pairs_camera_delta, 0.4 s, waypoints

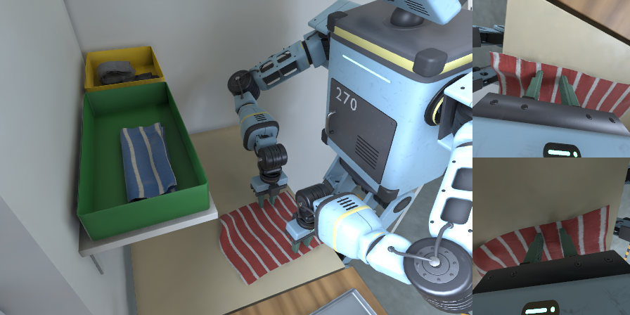R 105 156 990, -2 76 65, 92 -24 30, 33. L 196 266 863, -1 76 65, -87 31 -38, 33. Base. Camera 1553, 1 -76 -65

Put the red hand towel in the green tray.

R: position x=+0 y=+2 z=+2 rotation rx=-0.1 ry=+0.0 rz=+0.1 grip=-5 | L: position x=+0 y=+1 z=+1 rotation rx=+0.0 ry=+0.3 rz=-0.4 grip=-6 | base forward=+0 left=+0 turn_left=+0.0
